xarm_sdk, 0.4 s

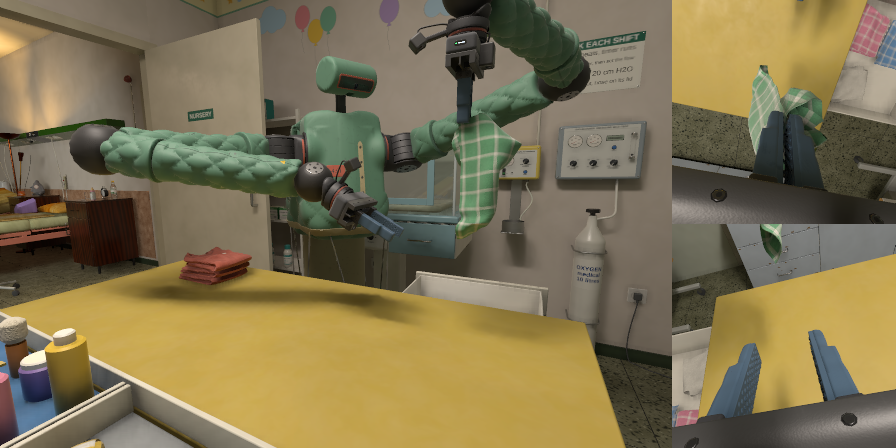R 704 -51 1018, 59 65 -48, 74 -67 0, 42. L 765 59 1232, 0 -1 -100, -74 67 -1, 4. Base. Camera 1330 -298 1143, -97 20 -16, 21 98 -2
right.set_servo_cartesian([703.5, -51.0, 1018.0, -179.9, -61.4, 47.8])
right.set_gripper_position(323)
left.set_servo_cartesian([764.6, 59.0, 1231.8, -179.6, -0.1, -132.0])
left.set_gripper_position(30)
base.move(0.0, 0.0, 0.0)

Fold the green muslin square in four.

right.set_servo_cartesian([739.8, -15.6, 1030.2, -180.4, -73.7, 48.3])
left.set_servo_cartesian([764.8, 59.0, 1231.7, -179.5, -0.1, -132.0])
left.set_gripper_position(41)
